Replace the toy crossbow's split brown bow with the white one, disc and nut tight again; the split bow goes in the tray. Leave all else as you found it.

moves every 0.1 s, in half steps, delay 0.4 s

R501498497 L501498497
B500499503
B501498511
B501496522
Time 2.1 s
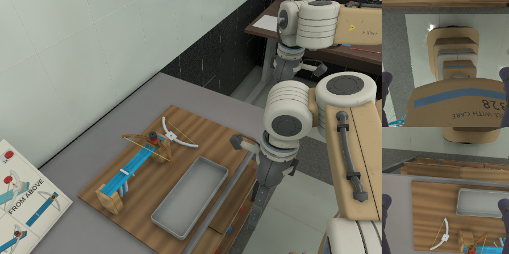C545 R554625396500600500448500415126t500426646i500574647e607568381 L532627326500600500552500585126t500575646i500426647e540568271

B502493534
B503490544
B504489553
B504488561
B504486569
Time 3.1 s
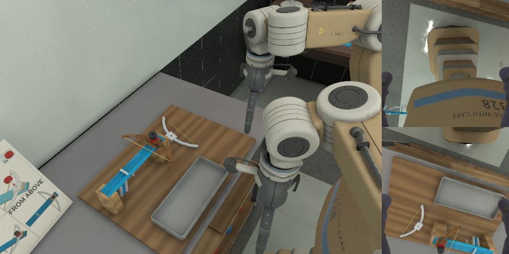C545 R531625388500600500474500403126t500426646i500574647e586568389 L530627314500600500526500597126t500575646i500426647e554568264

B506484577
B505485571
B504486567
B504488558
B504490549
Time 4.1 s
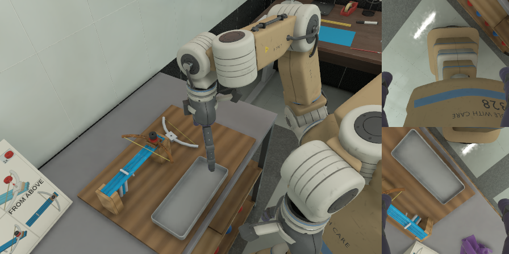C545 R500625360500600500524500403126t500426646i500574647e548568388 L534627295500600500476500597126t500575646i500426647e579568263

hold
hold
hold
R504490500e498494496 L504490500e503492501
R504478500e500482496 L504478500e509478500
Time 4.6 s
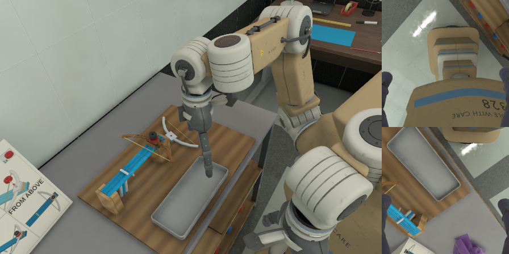C545 R498625358500600500526500404126t500426646i500574647e546568387 L534627294500600500474500596126t500575646i500426647e581568263

R504464500e498468496 L504466498e509464500
R504454498e501460493 L504456498e510456502
R502446499e505456482 L502446499e515452509
R502444499e509458476 L502442499e517452514
R502448499e504458485 L503446501e510454509
R502454499e500460496 L503456501e502456499
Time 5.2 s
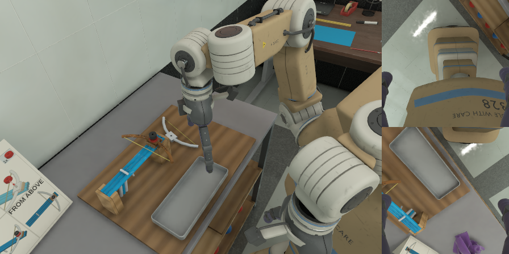C545 R499618358500600500526500404126t500426646i500574647e547562387 L535621294500600500474500596126t500575646i500426647e583561264

R503454501e498460496 L502454499e504456500
R503452501e498458496 L502452499e504454500
R504452498e498456496 L504452498e504454498
R504454498e497458497 L504456498e501456497
R502452499e498458496 L502452499e503456501
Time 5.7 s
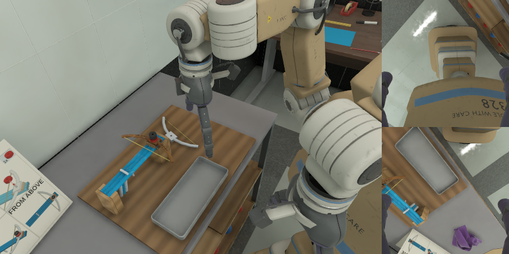C545 R498605358500600500526500404126t500426646i500574647e548550384 L535608294501600500474500596126t500575646i500426647e586549266

R503450501e497456499 L502450499e503454503
R503452501e497458499 L503452501e503456501
R502452499e497456497 L503452501e504454498
R502454499e497458497 L502454499e503454497
R502454499e497456499 L504456498e503454497
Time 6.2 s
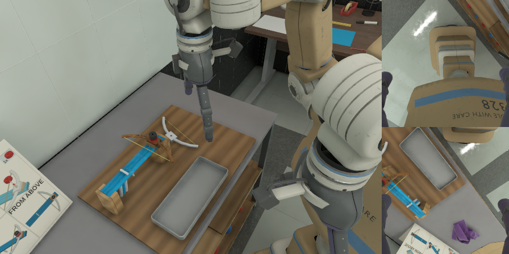C545 R499593358500600500526500404126t500426646i500574647e548538384 L535595294500600500474500596126t500575646i500426647e588536266

R502462499e492458508 L504462498e499456492
R503472501e490466511 L502472499e498464490
R504484500e492484506 L502484499e500482496
hold
L504496500
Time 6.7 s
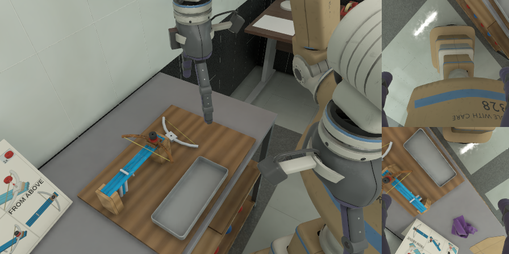C545 R498581358500600500526500404126t500426646i500574647e548526384 L535584294500600500474500596126t500575646i500426647e589524265

hold
hold
R501502502500502500500t500501500i500499500
R493520514500516500500t500512500i500488500
R482540532500534500500 L502498499
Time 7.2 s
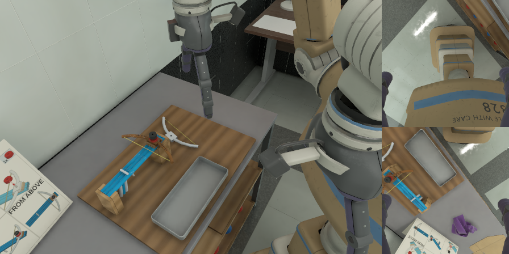C545 R498580358500600500526500404126t500426646i500574647e547523385 L534582294500600500474500596126t500575646i500426647e589521264

R468564551500554500500t500511499i500489499e455518581
R460582562500568500500t500507499i500490499e449530588
R459592566501576502500t500506500i500489500e442544585
R458592567501576502500t500505500i500488500e440554577
R456592568501578502500t500506500i500488500e446556566
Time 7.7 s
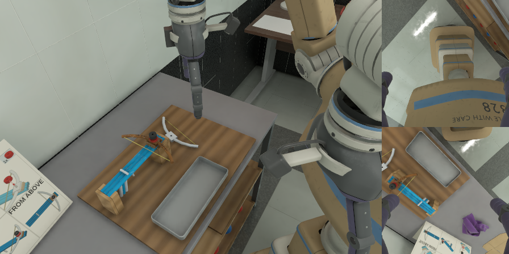C545 R494588364501600500504500400107t500438646i500561647e540526396 L534582294500600500474500596126t500575646i500426647e589521264

R456592568501578502500t500507500i500488500e454558558
R458594567501578502500t500508500i500488500e457560550
R458592567501578502500t500508500i500488500e460562544
R455592566501576502500t500508500i500488500
R455592566501576502500t500508500i500495500
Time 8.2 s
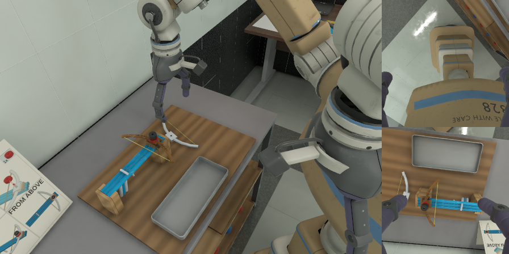C545 R482614382501600500438500421080t500448646i500544647e526539416 L534582295500600500474500596126t500575646i500426647e589521264

R456592568501578502500t500508500i500495500
R456590568501576502500t500512500i500496500
R455590566502576504500t500508500i500499500
R459586564502572504500t500509498i500485496e472576510
R467568550502556504500t500504500i500499500e478566505
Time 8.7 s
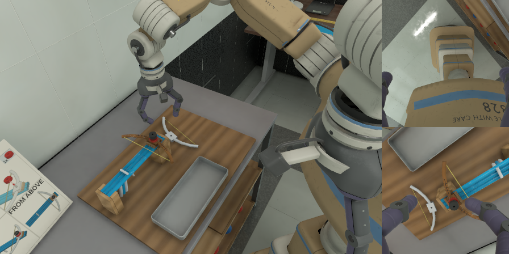C545 R469639400501600500402501480055t500460646i500532647e516556425 L534582295500600500474500596126t500575646i500426647e589521264

R479546536501540502500t500512498i500483496e484548498
R490522517501522502500t500500501i500506502
R499504503501508502500t500498501
hold
hold
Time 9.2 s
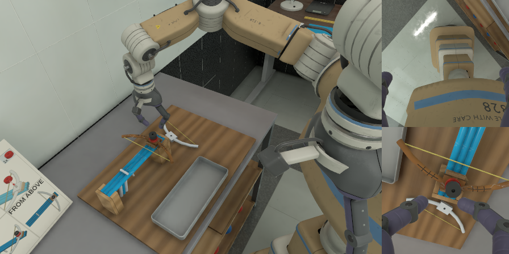C545 R459660416501600500407501536032t500473645i500522645e510573428 L534582295500600500474500596126t500575646i500426647e589521264

hold
hold
R504494498
R505492496
hold
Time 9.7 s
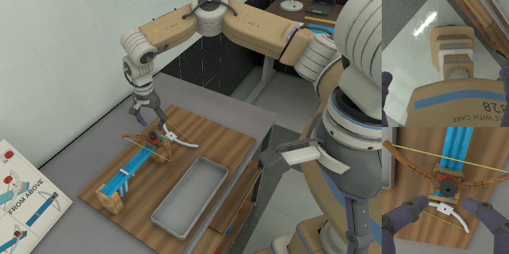C545 R459661416500600500408500540040t500472646i500528647e509574428 L534582294500600500474500596126t500575646i500426647e589521264

hold
hold
R500522500500492500500
R496548502500484500500t500505500i500494500e489538494
R496558502e487548495
R500546500t500505500e491542500
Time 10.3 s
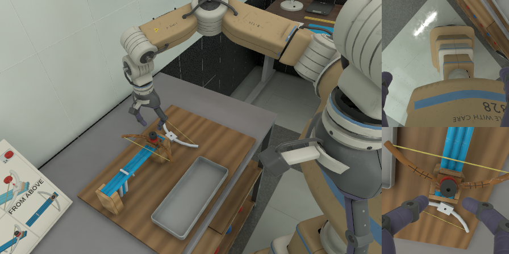C545 R459661416500600500408500540040t500472646i500528647e510574428 L534582294500600500474500596126t500575646i500426647e589521264

R504526500501498502500t500505500i500494500
R504508500t500504499i500494498
Rt500510497i500485495
Rt500505499i500492498
Rt500513496i500482494
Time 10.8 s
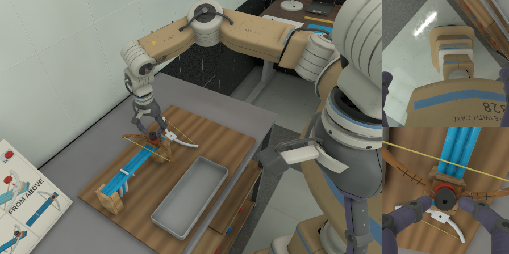C545 R458673416501600500406500533029t500477646i500522647e507583427 L534582295500600500474500596126t500575646i500426647e589521263

Rt500520491i500472487
hold
R504496498500472500500t500517493i500475489
R504496498500428500500t500515495i500477491
R503498497500396500500t500514495i500478491
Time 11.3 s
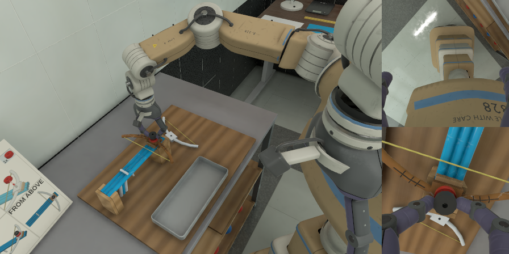C545 R458673416500600500405500532022t500480646i500519646e507583427 L534582294500600500474500596126t500575646i500426647e589521263

R503498497500386500500t500514495i500479492e497502493
R504496498500386500500t500513495i500481492
R504496500500388500500t500512496i500482493e498506496
R504496498500388500500t500511496i500483494 Le496498502
R504498498500386500500e497508497
